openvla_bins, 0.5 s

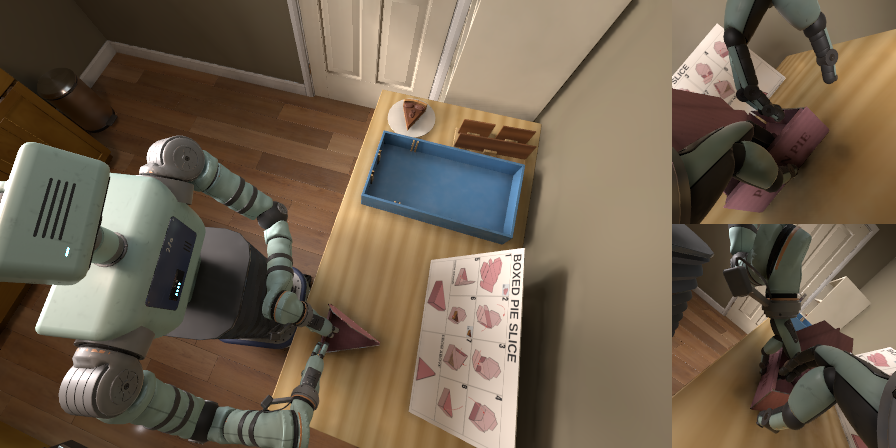R -51 354 837, 8 10 99, 40 -91 6, 51, tips 13 7 105, 18 71 105, 3 71 105. L -29 303 910, 13 36 92, -92 -30 25, 1, tips 14 -35 102, 18 -48 104, 4 -48 102. Base. Camera 971, -6 -34 -94

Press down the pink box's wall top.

128 133 145 128 130 133 164 128 128 128 128 128 128 128 128 128 128 128 128 128 128 128 0 127 138 133 128 122 131 128 126 129 128 128 128
